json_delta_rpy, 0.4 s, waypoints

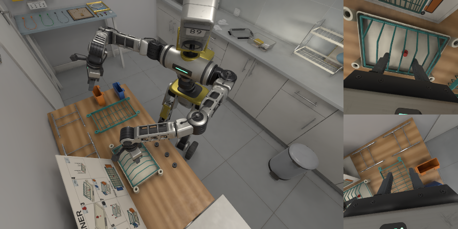R 426 -365 253, 35 -24 -91, -57 -82 0, 44. L 546 13 68, -1 0 -100, -34 -94 0, 61. Base. Camera 739 303 852, -54 -28 -79, -55 84 7

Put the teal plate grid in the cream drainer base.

{"right": {"position": {"x": -0.1, "y": 0.0, "z": 0.0}}, "left": {"position": {"x": 0.1, "y": 0.0, "z": -12.6}, "rotation": {"roll": 0.0, "pitch": -0.1, "yaw": 0.0}, "grip": 0.46}}
